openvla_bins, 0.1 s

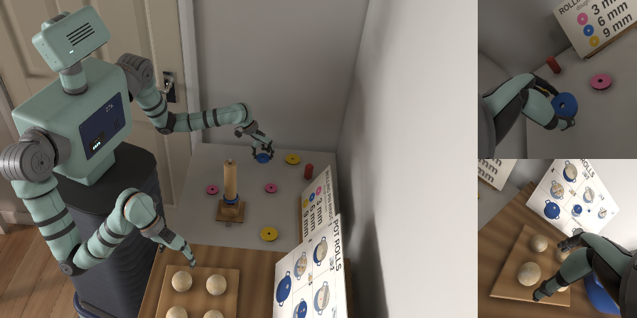R -169 266 1204, -1 73 69, 90 30 -31, 81, tips 13 -10 103, 18 89 104, 3 90 105. L 95 -9 1742, -2 88 48, -100 -5 5, 31, tips 13 -10 104, 13 -69 105, 5 -38 53. Base. Camera 1262, 0 -73 -69

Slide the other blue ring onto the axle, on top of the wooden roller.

128 128 128 128 128 128 255 128 128 128 128 128 128 128 128 128 122 124 110 127 134 133 53 128 128 128 128 128 128 128 128 128 128 128 128
